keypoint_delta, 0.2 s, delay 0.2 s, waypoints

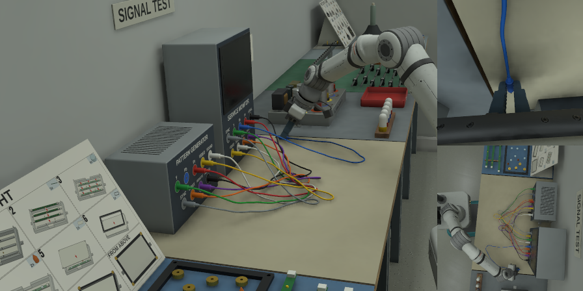R 174 614 1830, -47 86 18, -35 0 -94, 11. Camera 631, -2 33 94, 100 7 0

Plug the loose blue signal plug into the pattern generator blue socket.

R498466493494499490501499510
